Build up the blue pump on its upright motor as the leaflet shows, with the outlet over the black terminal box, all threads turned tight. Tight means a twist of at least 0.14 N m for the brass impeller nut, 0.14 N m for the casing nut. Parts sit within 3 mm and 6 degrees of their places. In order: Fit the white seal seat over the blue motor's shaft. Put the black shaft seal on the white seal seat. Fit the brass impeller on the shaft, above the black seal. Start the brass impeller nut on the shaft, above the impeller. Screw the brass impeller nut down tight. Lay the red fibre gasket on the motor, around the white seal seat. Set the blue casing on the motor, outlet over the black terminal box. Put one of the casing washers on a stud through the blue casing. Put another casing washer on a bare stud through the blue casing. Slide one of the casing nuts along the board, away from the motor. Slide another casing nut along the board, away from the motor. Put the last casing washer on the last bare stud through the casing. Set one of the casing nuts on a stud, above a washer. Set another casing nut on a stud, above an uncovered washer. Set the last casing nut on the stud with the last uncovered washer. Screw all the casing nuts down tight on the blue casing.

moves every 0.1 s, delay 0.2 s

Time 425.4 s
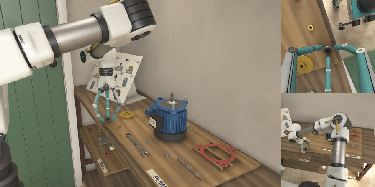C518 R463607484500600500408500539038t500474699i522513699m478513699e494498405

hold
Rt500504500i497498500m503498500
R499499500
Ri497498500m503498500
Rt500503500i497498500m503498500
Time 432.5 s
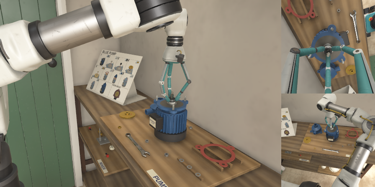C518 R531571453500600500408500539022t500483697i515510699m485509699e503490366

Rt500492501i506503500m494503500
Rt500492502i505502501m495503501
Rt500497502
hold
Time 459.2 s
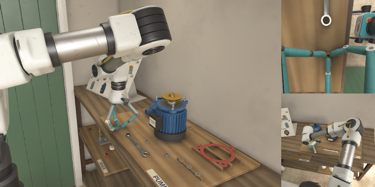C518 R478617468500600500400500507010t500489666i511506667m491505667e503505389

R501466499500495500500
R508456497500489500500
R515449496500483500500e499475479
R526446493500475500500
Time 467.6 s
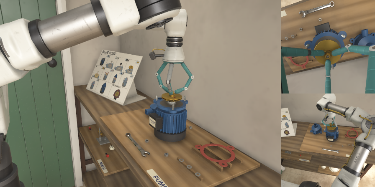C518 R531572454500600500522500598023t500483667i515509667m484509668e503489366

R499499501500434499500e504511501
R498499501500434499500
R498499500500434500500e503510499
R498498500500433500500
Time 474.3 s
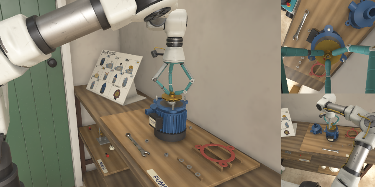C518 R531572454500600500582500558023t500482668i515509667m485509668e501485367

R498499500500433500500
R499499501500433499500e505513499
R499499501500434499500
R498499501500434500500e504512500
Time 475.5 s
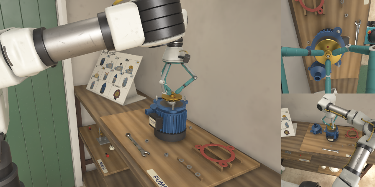C518 R531572454500600500400500501023t500482668i515509667m485509668e506498365

R498498500500433500500e502508500
R498498501500437500500t500503500i498499500m503499500
R498498501500457500500t500505500i496497500m505498500
R499500501500479500500t500505500
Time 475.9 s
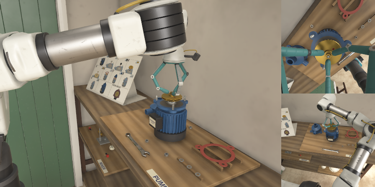C518 R531572454500600500432500426023t500482668i515509667m485509668e507502365

Rt500505500i496498500m504497500
R498499500t500505500i496498500m504497500
Rt500501499i499500499m501499499
R498499500t500503497i497498497m503498497
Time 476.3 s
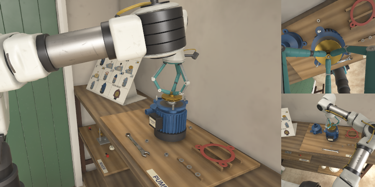C518 R531572454500600500455500411012t500488668i511507668m490506668e507503365

Rt500504496i495497496m504498496
R499498501500504500500t500504498i495497498m505498498
R498498501500523499500e499495501
R498498500500545499500i496497498
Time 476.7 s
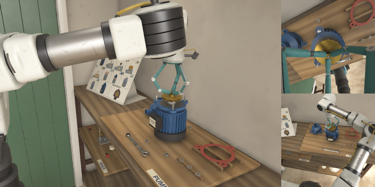C518 R531572454500600500455500411010t500489666i510506666m490505667e507503365

R498498500500560499500e498491499
R499499500500565500500
R499499500500567500500e498491502
R498499500500567500500
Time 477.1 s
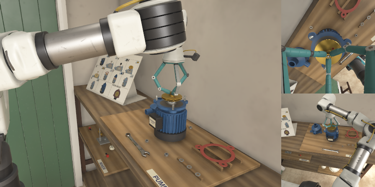C518 R531572454500600500415500448009t500489667i511505667m492506667e506501365

R498498500500567500500e497490500
R498499500500566500500
R498499501500566500500i495500498m503497497
R498498501500566500500e497490502
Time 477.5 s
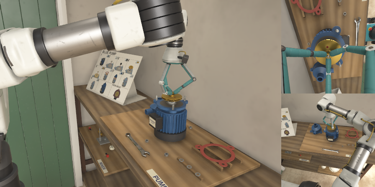C518 R531572454500600500404500529009t500489667i511505667m492506667e506498365

R498498501500567499500
R498498501500567499500
R498499501500567500500e496489502
R498499501500566500500
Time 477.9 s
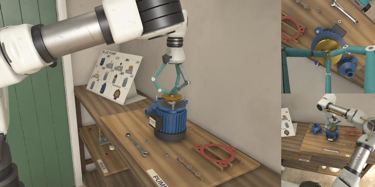C518 R531572453500600500457500590009t500489667i510506667m491506667e504494365

R498498501500566500500
R498499501500566500500e496489504
R498499501500567500500
R498499501500567499500
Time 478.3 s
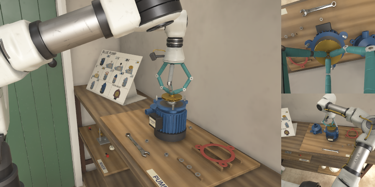C518 R531572453500600500538500592009t500489667i510506667m491506667e503490366

R498499501500567499500e494486505
R499499501500566500500
R499498501500566500500
R499499501500566500500e492485507
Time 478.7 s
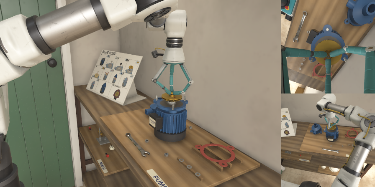C518 R531572453500600500594500533009t500490667i510506667m491506667e501485367

R499499501500567500500
R499499501500567500500
R499499501500567500500e490484510
R499499500499563500500t500502499i498498498m503497498
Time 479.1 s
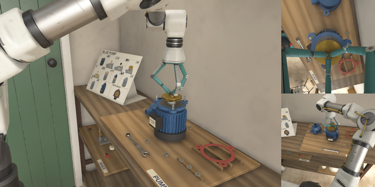C518 R531572454500600500588500452009t500490667i510506667m490506667e498478370

R499499500499543500500t500501500i499499500m501499500
R499499500500521500500t500499500i500501500m499500500
R499499500t500498500i501501500m499501500
Rt500498500m498501500
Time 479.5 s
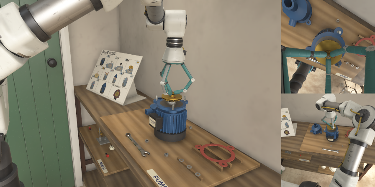C518 R531572454500600500538500408010t500490667i510506667m490507667e494473373

Rt500497500i502501500m498501500
Rt500495500i504502500m496502500
hold
Rt500497501
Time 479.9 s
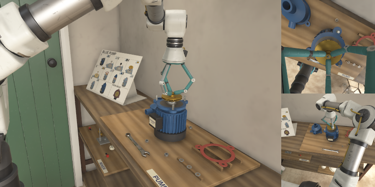C518 R531572454500600500536500407016t500486667i512507667m488508667e494473373

hold
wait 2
R498499501500477499500
R498499501500454499500e509514494
R498499500500438500500
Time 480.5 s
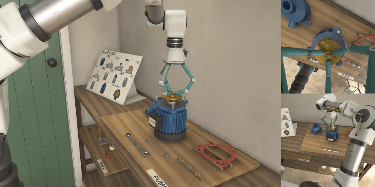C518 R531572454500600500536500407023t500482668i515509667m485509667e494473373

R499498500500434500500e511518493
R499498500500433500500
R499498500500434500500
R498500501500434500500e509518495
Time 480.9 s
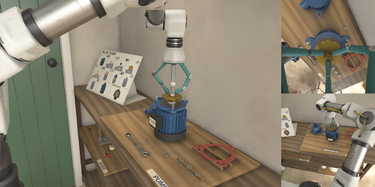C518 R531572454500600500586500449023t500482668i515509667m485509667e498478370

R499500501500434500500
R499499501500433500500
R498499501500433500500e507516498
R499499500500434500500
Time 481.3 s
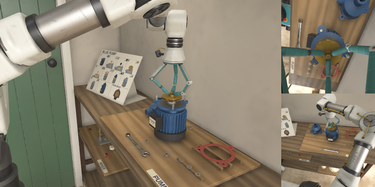C518 R531572454500600500595500530023t500482668i515509667m485509667e501484368

R499498500500434499500
R498498500500434499500e505513497
R498499501500433500500
R498499501499433500500e504513500
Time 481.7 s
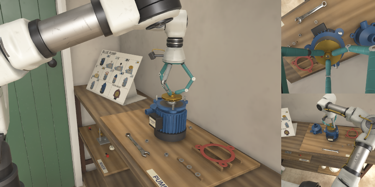C518 R531572454500600500542500591023t500482668i515509667m485509667e503489366

R498499501499434500500
R499499500500434500500e503510499
R499499500500434500500
R499499500500433500500
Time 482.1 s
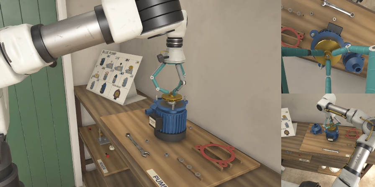C518 R531572454500600500460500592023t500482668i515509667m485509667e504494366

R498499501500433500500e503511500
R498499501500434500500
R499498501500434499500
R498499500500434500500e502509499
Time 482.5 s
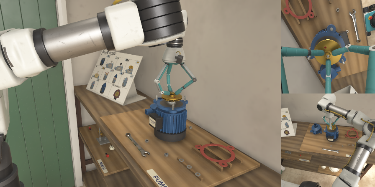C518 R531573454500600500405500532023t500482668i515509667m485509667e506498365

R499500500500433500500
R498498501500433500500
R498500501500437500500t500503500i498499500m502498500e502509500
R499500501500457500500t500505500i496498500m504497500
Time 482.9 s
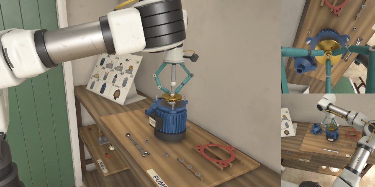C518 R531572454500600500413500451023t500482668i515509667m485509667e506500365

R499499500500479500500t500505500i496498500m504497500
Rt500505500i497498501m501500500
Rt500505500i496497500m500501499
Rt500502499i499499499m503499498
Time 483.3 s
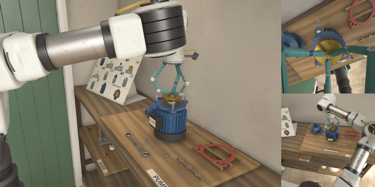C518 R531573454500600500455500411015t500487668i512507667m487507668e507503365

Rt500504497i496497497m505497498
Rm505497497
R498499500500504500500i497498498m503498499
R498499500500523499500t500503498
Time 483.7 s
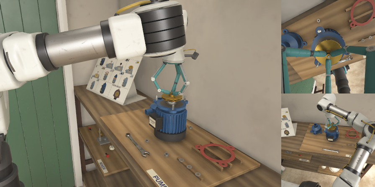C518 R531572454500600500455500411012t500488668i511507667m489506667e507503365

R498498500500545499500m502499500e499495500
R498498500500560500500
R498498500500565500500
R498499501500567500500t500504498i496499498m502497498e499493500
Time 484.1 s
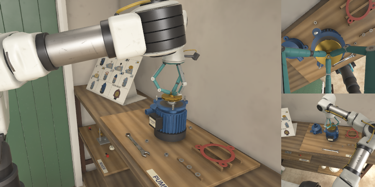C518 R531572454500600500434500425011t500488667i511506667m491506667e507502365

R498499501500567500500i496498498m503497498
R498499501500567500500e497490501
R498499501500566500500
R498499501500566499500t500503499i495499498e497489502
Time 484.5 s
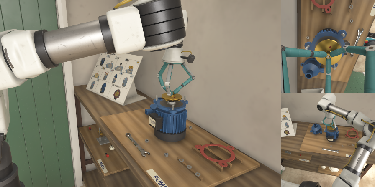C518 R531572454500600500400500498010t500489667i510505667m491506667e506499365

R498499501500566500500
R498499501500567500500
R498499500500567500500e497490502
R499499501499567500500
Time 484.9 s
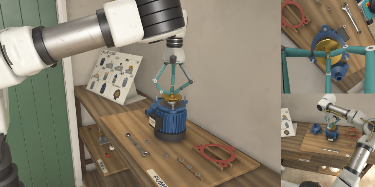C518 R531572454500600500431500572009t500489667i510505667m491506667e505495365

R498499501500566500500
R498499501500566500500e496489503
R499499501500567500500
R499499501500567500500
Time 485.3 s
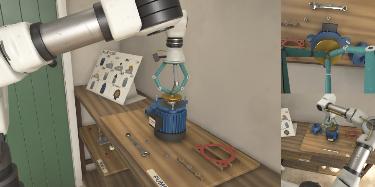C518 R531572454500600500508500600009t500489667i510505667m490506667e504491366

R499499501500567499500e495488503
R499499500500566499500
R499499501500566500500e493484507
R499499501500566500500m503497497
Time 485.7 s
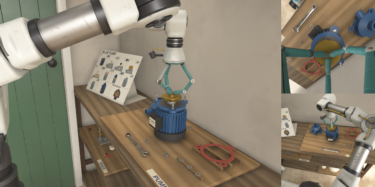C518 R531572454500600500579500561009t500489666i510506667m490506667e502487367

R499499501500567500500
R499499500500567500500e492485508
R499499500500567500500
R499498500500567500500
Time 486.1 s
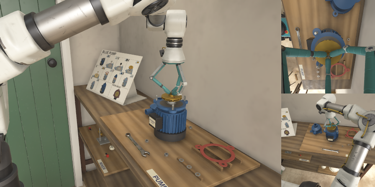C518 R531572454500600500598500482009t500490666i509506667m490506667e499481369

R499499500500563500500t500502500i497499498m503498498e491486509
R499499500500543499500t500501500i499499500m501499500
R499499500499521499500t500499500i501500500m499500500
Rt500499500i501501500m499501500
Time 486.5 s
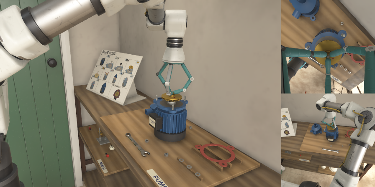C518 R531572454499600500553501415009t500489667i509506667m490506666e496475372

R499499500t500498499i501501499m498501499
Rt500497500i502502500m498501500
Rt500495500i504502500m497502500
Rm497502501
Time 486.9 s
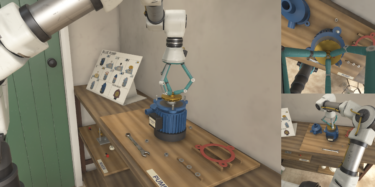C518 R531572454500600500536500407013t500488667i511507667m489507667e494473373

Rt500498501
Rt500499501
hold
Ri501500500
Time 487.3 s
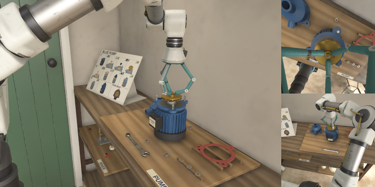C518 R531572453500600500536499407022t500482668i515509667m485509667e494473373

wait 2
R498499501500477500500
R498499501500454500500
R499499500500438500500e512519490
R500499500500435500500
R498499501500434500500e510518493
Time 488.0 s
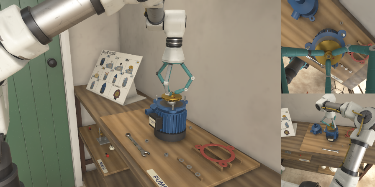C518 R531572454500600500566500425023t500482668i516509667m485509667e496475372

R498499501500434500500
R499499500500434500500e508516494
R499499500500434500500
R498499500500434500500
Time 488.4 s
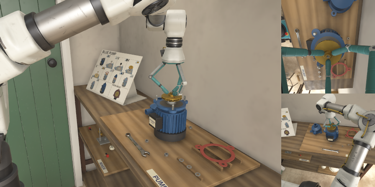C518 R531572454500600500600500498023t500482668i516509667m485509667e500481369

R498499501499434500500e507517498
R499499501499434500500
R499498501500434500500e505513499
R498499500500435500500
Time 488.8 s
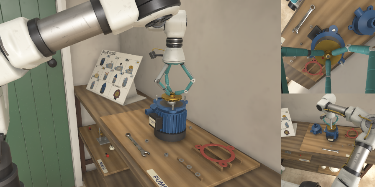C518 R531572454500600500569500573023t500482668i516509667m485509667e502487367

R498499500500435500500e504511498
R498499500500434500500
R499499501500434500500
R499499501499434500500e504514501
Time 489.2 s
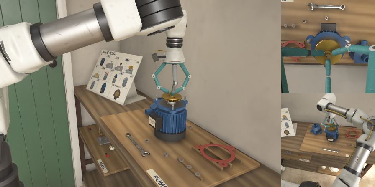C518 R531572454500600500493500600023t500482668i516509667m485509667e504492366

R499499501500434500500
R498499501500434500500e502509499
R498499500500434500500
R499499500500434499500e502508499
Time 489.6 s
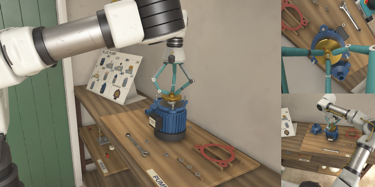C518 R531572454499600500421500562023t500482668i516509667m485509667e505496365

R499498500500438499500
R498499500500457500500
R498499500500479500500
hold
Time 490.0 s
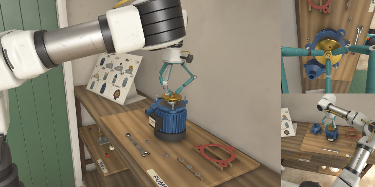C518 R531572454500600500401500487023t500482668i516509667m485509667e506499365

Rt500503500i498499500m502499500
Rt500505500i496498500m504497500
Rt500505500i496498500
Rt500505500i496498500m504498500
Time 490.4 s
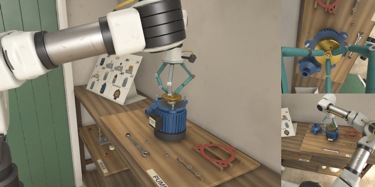C518 R531572454500600500403500477020t500484668i515508667m486508667e506500365

Rt500502500i496498500m504498500
Rt500500499i499500500m500500501
Rt500503498i498499498m502498498
Rt500505497i496497497m505497497
R499499501500504500500
R498499501500523500500
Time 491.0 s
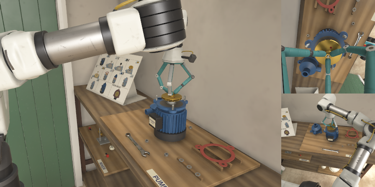C518 R531572454500600500403500477012t500488668i510506667m490506667e506500365

R498499500500545500500e498493501
R498499500500559500500t500503499
R498499500500564500500
R498499500500566500500e498491503
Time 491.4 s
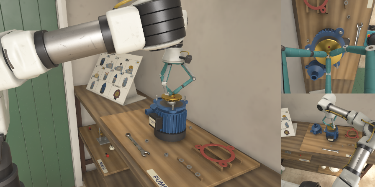C518 R531572454500600500401500512010t500489667i511505667m491506667e506499365

R499499500500566500500
R499499501499566500500
R498499500500566500500i495500498m503497497e497490502
R498499501500566500500
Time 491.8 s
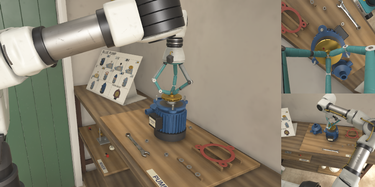C518 R531572454500600500441500581009t500489667i511505667m491506667e505495365

R498499501500566499500
R498499501500566500500e496489503
R499499501500566500500
R498499501500566500500
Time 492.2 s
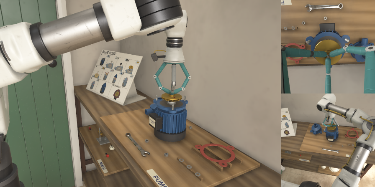C518 R531572453500600500520500598009t500489667i510506667m491506667e504492366

R499499501500566500500e495488504
R499499501500566500500
R499499501500566499500
R499499501500566499500e494487505
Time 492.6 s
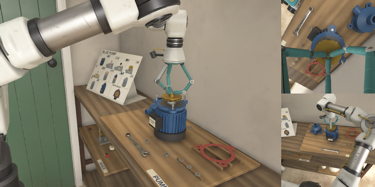C518 R531572454499600500586500551009t500489667i510506667m491506667e502487367

R499499501500566500500
R499499501500566500500e492485507
R499499501500566500500
R499499500500566500500e490483510
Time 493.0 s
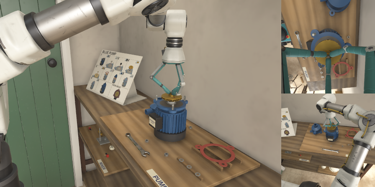C518 R531572454500600500596500471010t500489667i510505667m491506667e500481369

R499499500500563500500t500502499i496499498m502496498
R498500500500543500500t500501500i499500500m501498500
R498500501499521500500t500499500i502500501m500501501
Rt500498500m499502501
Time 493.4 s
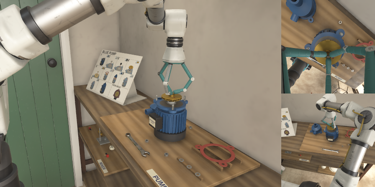C518 R531572454500600500546500411009t500489667i509505666m490506666e496475372

Rt500497500i503501500m498502500
Rt500497500m497502500
Rt500496500i504502500m496502500
hold
